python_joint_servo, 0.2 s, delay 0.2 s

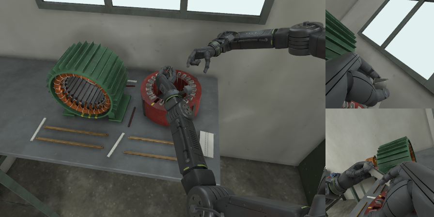R joints 62 45 -82 48 -8 71 135, 572 -224 227, -35 86 -37, 86 45 23, 39, tips 13 4 105, 13 75 106, 5 37 62, -8 33 55, -18 33 50. L joints 33 2 -46 70 71 9 33, 625 -123 255, 32 -95 1, -92 -31 -22, 0, tips 13 -32 104, 14 -49 104, 6 -36 57, -8 -35 50, -18 -34 45. Torso joints 845. Base. Camera 248 386 742, 42 -52 -75, -78 -63 0
right.servo_j([1.079, 0.782, -1.439, 0.837, -0.148, 1.234, 2.349])
right.gripper.move(0.039)
right.move_thumb(0.013, 0.004, 0.105)
right.move_index(0.013, 0.075, 0.106)
right.move_middle(0.005, 0.037, 0.062)
right.move_ring(-0.008, 0.033, 0.055)
right.move_little(-0.018, 0.033, 0.050)
left.servo_j([0.571, 0.038, -0.808, 1.218, 1.237, 0.157, 0.580])
left.gripper.move(0.000)
left.move_thumb(0.013, -0.032, 0.104)
left.move_index(0.014, -0.049, 0.104)
left.move_middle(0.006, -0.036, 0.057)
left.move_ring(-0.008, -0.035, 0.050)
left.move_little(-0.018, -0.034, 0.045)
torso.move(0.845)
base.move(0.000, 0.000, 0.000)

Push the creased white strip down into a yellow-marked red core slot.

right.servo_j([1.078, 0.784, -1.438, 0.840, -0.147, 1.233, 2.349])
right.gripper.move(0.040)
left.servo_j([0.888, 0.065, -1.037, 1.008, 1.249, -0.072, 0.699])
left.move_thumb(0.013, -0.033, 0.103)
left.move_index(0.014, -0.048, 0.104)
left.move_little(-0.018, -0.033, 0.045)
